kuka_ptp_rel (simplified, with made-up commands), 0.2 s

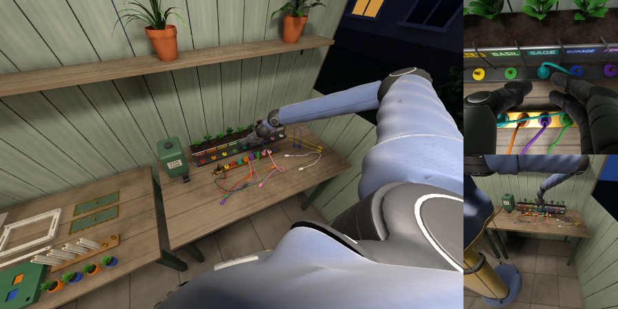R joints 90 63 -123 106 -30 -27 -144, 802 -458 970, 53 2 -85, -7 -100 -7, 26, tips 0 -24 177, 15 25 178, -15 24 178. Torso joints 924. Base. Camera 129 -40 1737, 61 -26 -75, -40 -92 0

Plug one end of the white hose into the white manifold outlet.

PTP_REL {A1 0.85, A2 4.62, A3 2.80, A4 2.38, A5 -1.88, A6 4.47, A7 8.22}
GRIP(25.2)
SET_index({index_x 0.0, index_y -0.9, index_z -0.1})
